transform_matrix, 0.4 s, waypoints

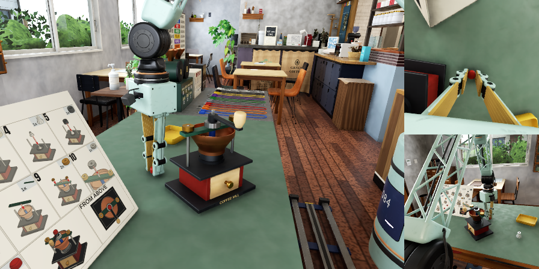R 762 -9 28, 0 0 -100, 76 -65 0, 25. Camera 503 674 380, 17 -93 -34, -98 -19 2
matrix: 0.646 0.763 0.002 0.762 0.763 -0.646 -0.004 -0.009 -0.002 0.004 -1.000 0.028; gripper: 0.025

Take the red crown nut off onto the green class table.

matrix: 0.633 0.774 -0.002 0.762 0.774 -0.633 -0.002 -0.009 -0.002 0.000 -1.000 0.028; gripper: 0.044
